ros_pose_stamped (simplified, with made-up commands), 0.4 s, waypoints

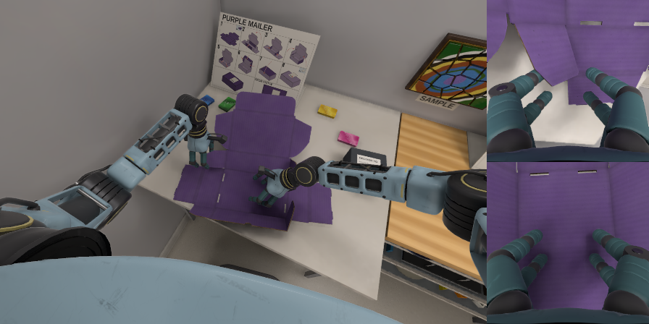R 413 36 847, -2 58 -82, 100 3 0, 62, tips 19 -39 131, 19 39 131, -19 38 130, -19 -37 130. L 474 246 875, -9 -2 -100, -99 -8 9, 47, tips 19 30 131, 19 -33 131, -19 -30 131, -19 30 131. Base. Head 13 59. Camera 117 17 1514, 50 12 -86, 23 -97 0
right_pose: {position: {x: 0.4133, y: 0.0356, z: 0.8473}, orientation: {x: -0.663, y: -0.684, z: -0.212, w: 0.217}}
right_gripper: {position: 0.0616}
right_thumb: {thumb_x: 0.0187, thumb_y: -0.0391, thumb_z: 0.1312}
right_index: {index_x: 0.0186, index_y: 0.0387, index_z: 0.1311}
right_middle: {middle_x: -0.0186, middle_y: 0.0381, middle_z: 0.1303}
right_ring: {ring_x: -0.0186, ring_y: -0.0374, ring_z: 0.1301}
left_pose: {position: {x: 0.4744, y: 0.2463, z: 0.8753}, orientation: {x: 0.733, y: -0.678, z: -0.024, w: 0.037}}
left_gripper: {position: 0.0471}
left_thumb: {thumb_x: 0.0186, thumb_y: 0.0300, thumb_z: 0.1313}
left_index: {index_x: 0.0186, index_y: -0.0333, index_z: 0.1314}
left_middle: {middle_x: -0.0186, middle_y: -0.0301, middle_z: 0.1311}
left_ring: {ring_x: -0.0186, ring_y: 0.0301, ring_z: 0.1311}
base: {forward: 0.0000, left: 0.0000, turn_left: 0.000}
head: {pan: 0.235, tilt: 1.027}

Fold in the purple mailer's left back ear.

right_pose: {position: {x: 0.4112, y: 0.0352, z: 0.8380}, orientation: {x: -0.663, y: -0.685, z: -0.212, w: 0.217}}
right_gripper: {position: 0.0620}
right_thumb: {thumb_x: 0.0187, thumb_y: -0.0393, thumb_z: 0.1312}
right_index: {index_x: 0.0186, index_y: 0.0390, index_z: 0.1311}
right_middle: {middle_x: -0.0186, middle_y: 0.0387, middle_z: 0.1308}
right_ring: {ring_x: -0.0186, ring_y: -0.0413, ring_z: 0.1322}
left_pose: {position: {x: 0.4719, y: 0.1588, z: 0.8835}, orientation: {x: 0.732, y: -0.675, z: 0.024, w: 0.091}}
left_gripper: {position: 0.0424}
left_thumb: {thumb_x: 0.0186, thumb_y: 0.0302, thumb_z: 0.1314}
left_index: {index_x: 0.0186, index_y: -0.0281, index_z: 0.1304}
left_middle: {middle_x: -0.0186, middle_y: -0.0304, middle_z: 0.1315}
left_ring: {ring_x: -0.0186, ring_y: 0.0301, ring_z: 0.1314}
base: {forward: -0.0001, left: -0.0001, turn_left: 0.000}
